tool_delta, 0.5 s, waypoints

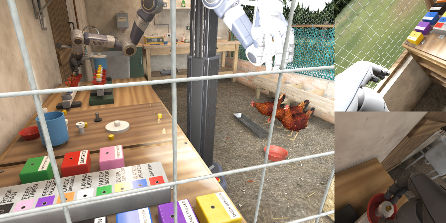R -580 269 1356, 0 100 0, -60 0 80, 33, tips 15 22 124, 24 71 125, 6 70 125, -9 42 56, -22 42 51. L 275 111 624, 0 100 0, 11 0 99, 96, tips 15 12 123, 21 -106 124, 4 -106 125, -13 -107 122, -28 -104 102. Base. Camera 1221, -1 38 93, 100 2 0

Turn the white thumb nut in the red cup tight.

R500498501500500371505t500498500i500502500m500503500r499498510l500498507 L500500500 B500500500
